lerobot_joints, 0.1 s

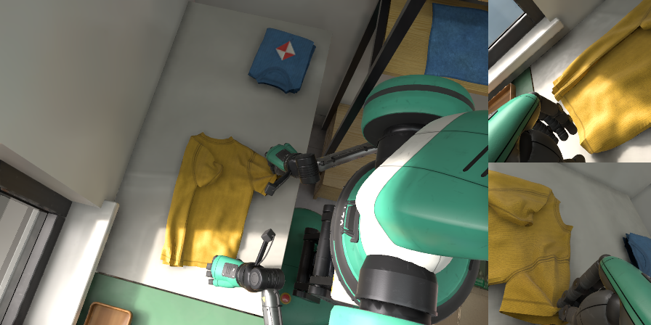R joints -30 24 -26 134 -25 -89 74, 242 -189 67, -8 5 -100, 75 -66 -10, 0, tips 14 40 125, 21 49 125, 4 50 125, -13 47 121, -28 49 110. L joints 19 52 -70 127 -1 -73 77, 312 118 66, -1 0 -100, -100 1 1, 26, tips 15 -26 124, 21 -68 125, 4 -67 125, -13 -68 122, -28 -70 109. Torso joints 448. Base. Camera 247 195 1199, 8 -32 -94, -97 -24 0
{"right_j1.pos": -30.0, "right_j2.pos": 23.7, "right_j3.pos": -25.5, "right_j4.pos": 133.8, "right_j5.pos": -24.9, "right_j6.pos": -88.8, "right_j7.pos": 74.1, "right_grip.pos": 0, "right_thumb_x.pos": 13.7, "right_thumb_y.pos": 40.5, "right_thumb_z.pos": 124.7, "right_index_x.pos": 21.4, "right_index_y.pos": 49.0, "right_index_z.pos": 125.3, "right_middle_x.pos": 3.8, "right_middle_y.pos": 50.2, "right_middle_z.pos": 125.5, "right_ring_x.pos": -12.6, "right_ring_y.pos": 46.8, "right_ring_z.pos": 121.5, "right_little_x.pos": -28.0, "right_little_y.pos": 48.8, "right_little_z.pos": 109.5, "left_j1.pos": 18.8, "left_j2.pos": 51.6, "left_j3.pos": -69.6, "left_j4.pos": 126.8, "left_j5.pos": -1.5, "left_j6.pos": -72.7, "left_j7.pos": 77.3, "left_grip.pos": 27, "left_thumb_x.pos": 15.0, "left_thumb_y.pos": -26.2, "left_thumb_z.pos": 124.2, "left_index_x.pos": 20.7, "left_index_y.pos": -67.6, "left_index_z.pos": 125.1, "left_middle_x.pos": 3.7, "left_middle_y.pos": -67.4, "left_middle_z.pos": 125.0, "left_ring_x.pos": -12.7, "left_ring_y.pos": -67.7, "left_ring_z.pos": 121.8, "left_little_x.pos": -27.6, "left_little_y.pos": -70.0, "left_little_z.pos": 109.5, "t1.pos": 447.6, "forward.pos": 0.0, "left.pos": 0.0, "turn_left.pos": 0.0}

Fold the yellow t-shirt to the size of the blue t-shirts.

{"right_j1.pos": -27.5, "right_j2.pos": 23.8, "right_j3.pos": -24.1, "right_j4.pos": 136.4, "right_j5.pos": -20.8, "right_j6.pos": -92.1, "right_j7.pos": 69.1, "right_grip.pos": 0, "right_thumb_x.pos": 22.3, "right_thumb_y.pos": 86.0, "right_thumb_z.pos": 95.5, "right_index_x.pos": 17.9, "right_index_y.pos": 22.8, "right_index_z.pos": 110.8, "right_middle_x.pos": 5.2, "right_middle_y.pos": 36.3, "right_middle_z.pos": 117.7, "right_ring_x.pos": -12.6, "right_ring_y.pos": 47.5, "right_ring_z.pos": 121.4, "right_little_x.pos": -27.9, "right_little_y.pos": 48.8, "right_little_z.pos": 109.5, "left_j1.pos": 18.8, "left_j2.pos": 51.6, "left_j3.pos": -69.6, "left_j4.pos": 126.8, "left_j5.pos": -1.5, "left_j6.pos": -72.7, "left_j7.pos": 77.3, "left_grip.pos": 28, "left_thumb_x.pos": 14.9, "left_thumb_y.pos": -26.3, "left_thumb_z.pos": 124.2, "left_index_x.pos": 20.7, "left_index_y.pos": -67.5, "left_index_z.pos": 125.1, "left_middle_x.pos": 3.8, "left_middle_y.pos": -67.9, "left_middle_z.pos": 125.1, "left_ring_x.pos": -12.6, "left_ring_y.pos": -67.7, "left_ring_z.pos": 121.7, "left_little_x.pos": -28.3, "left_little_y.pos": -69.9, "left_little_z.pos": 110.2, "t1.pos": 447.6, "forward.pos": -0.1, "left.pos": 0.0, "turn_left.pos": 0.0}
